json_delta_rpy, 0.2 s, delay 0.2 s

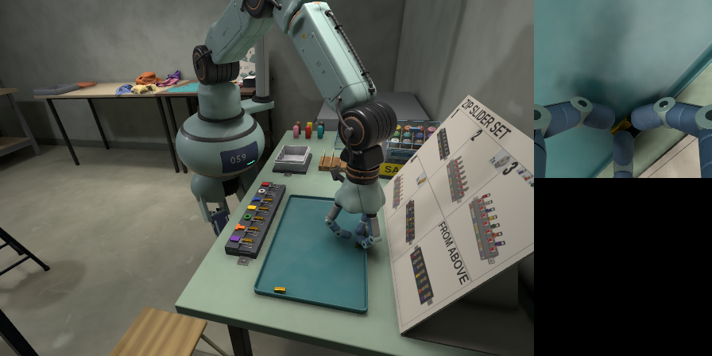R 580 -7 15, 0 0 -100, 70 72 0, 16, tips 0 -16 133, 14 9 132, -13 8 132. Base. Camera 878 -403 433, -75 46 -48, 56 82 -8

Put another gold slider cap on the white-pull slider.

{"arm": {"position": {"x": 0.0, "y": 0.0, "z": -0.5}, "grip": 0.12}}
